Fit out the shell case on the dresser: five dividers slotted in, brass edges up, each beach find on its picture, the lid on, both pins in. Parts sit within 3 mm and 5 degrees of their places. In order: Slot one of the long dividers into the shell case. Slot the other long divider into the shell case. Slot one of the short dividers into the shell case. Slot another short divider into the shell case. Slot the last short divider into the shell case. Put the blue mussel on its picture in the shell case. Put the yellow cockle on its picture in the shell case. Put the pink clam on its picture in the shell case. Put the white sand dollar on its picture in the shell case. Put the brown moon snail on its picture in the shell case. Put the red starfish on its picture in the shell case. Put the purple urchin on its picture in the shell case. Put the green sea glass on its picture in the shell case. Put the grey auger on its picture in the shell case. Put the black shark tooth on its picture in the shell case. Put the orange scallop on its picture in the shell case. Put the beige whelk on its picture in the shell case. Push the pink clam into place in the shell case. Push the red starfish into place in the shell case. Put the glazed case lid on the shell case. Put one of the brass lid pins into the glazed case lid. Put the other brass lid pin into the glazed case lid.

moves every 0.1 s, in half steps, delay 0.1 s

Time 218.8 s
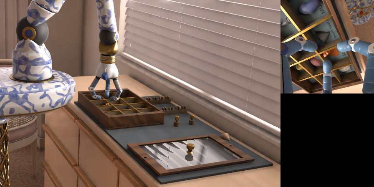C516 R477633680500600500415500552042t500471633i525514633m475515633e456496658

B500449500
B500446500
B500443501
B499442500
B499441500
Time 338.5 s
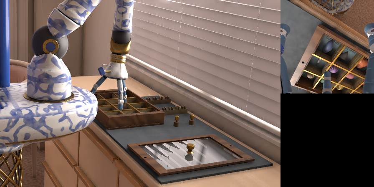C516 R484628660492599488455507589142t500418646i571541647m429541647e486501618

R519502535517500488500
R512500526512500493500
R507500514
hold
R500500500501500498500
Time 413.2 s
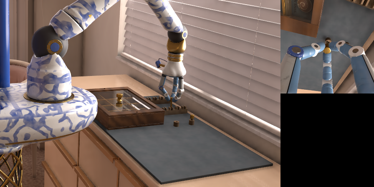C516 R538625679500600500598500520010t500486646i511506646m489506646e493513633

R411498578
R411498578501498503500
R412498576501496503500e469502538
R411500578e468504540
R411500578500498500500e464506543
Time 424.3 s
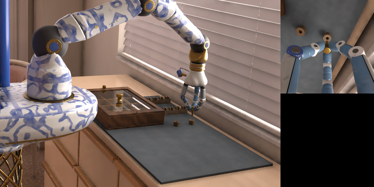C516 R562632679499600500598501519010t500486646i511506646m489506646e506532634

R427468477500496500500
R403488470499496502500
R392496467499496502500
R390498466499494502500
R390498466499494502500
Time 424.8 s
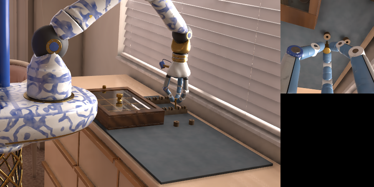C516 R541625673500600501597500522010t500486646i511506646m489506646e494512629

R392498467499496502500
R395500469499496502500
R405500471501496503500
R431502479
R459506488499498502500
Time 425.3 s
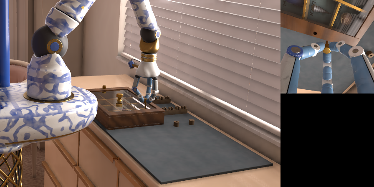C516 R512625664500600501596499527010t500486646i511506646m489506646e480499625

R482506496
hold
R498500499499500502500
hold
hold
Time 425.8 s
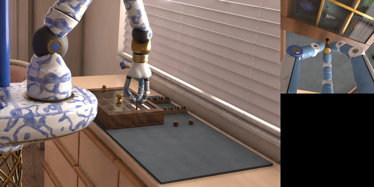C516 R507626662499600501596500528010t500486646i511506646m489506646e477497625

R501504503
R501508503
R499506502
hold
R500504500
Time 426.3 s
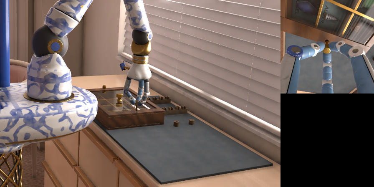C516 R507627662499600500596501528010t500486646i511506646m489506646e478498626

R500508500
R500508500i488492493m513493493
R500508500
R500510500
R500508500
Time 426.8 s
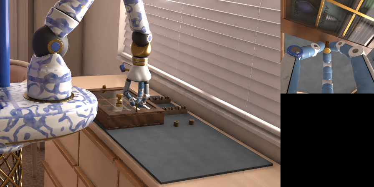C516 R507629662499600500596501528010t500486646i511506646m489506646e479499627

R500504500
hold
hold
R498510499
R498518499
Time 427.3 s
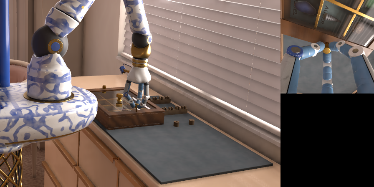C516 R507630662499600500596501528010t500486646i511506646m489506646e480500627

R500522500
R500526500
R500518500m511490494
R500508500t500505498i494497497m505494497
Rt500499500i501501500m499500500
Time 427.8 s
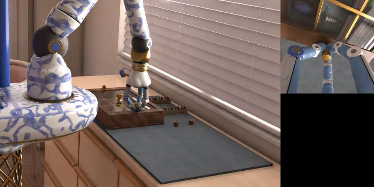C516 R507634662499600500596501528001t500489644i506502644m494505644e482502629

Rt500496501i504503502m496503501
Rt500495501i505503502m496504501
Rt500495501i505503501m496503501
Rt500495501i507504501m494504501
Rt500497501i506504501m495502501
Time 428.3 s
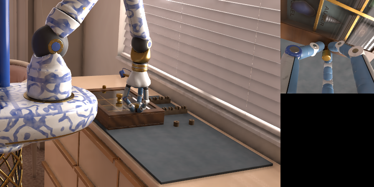C516 R507634662499600500596501528011t500484645i511505645m489508646e482502629

hold
Rm497501500
hold
hold
R500484500
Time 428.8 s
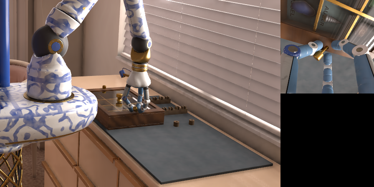C516 R507634662499600500596501528021t500481646i516509646m484510646e482502629

R500466500
R498460499
R500466500t500499500
R502480501i501501500
hold
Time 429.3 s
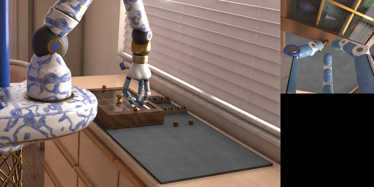C516 R507626662499600501596500528022t500481646i516509646m484511646e478498626

Rm499499500
hold
R498500499t500498500i502501500m497500500
R496498494506506496500
R494498489513514491500
R491498482519520487500
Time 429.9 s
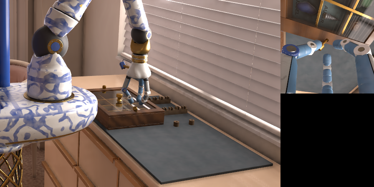C516 R506626662501600504597498525027t500479646i519511646m481510646e477497624

R490498480524524487500
R490498480526524488500
R490498480526522488500
R490498480527522490500
R492500483526522492500
